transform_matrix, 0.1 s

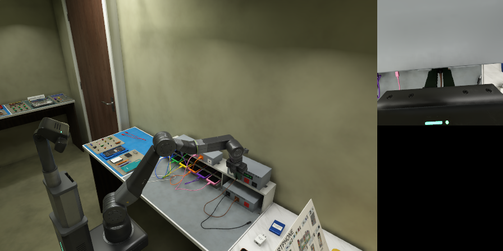R 656 -354 170, 29 0 -96, -1 -100 0, 10. Base. Camera -331 -908 1013, 65 63 -43, 70 -72 1
matrix: 0.958 -0.006 0.286 0.656 -0.006 -1.000 -0.001 -0.354 0.286 -0.001 -0.958 0.170; gripper: 0.010
base: 0.000 0.000 0.000

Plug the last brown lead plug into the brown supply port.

matrix: 0.958 -0.007 0.286 0.656 -0.007 -1.000 -0.001 -0.354 0.286 -0.001 -0.958 0.169; gripper: 0.024
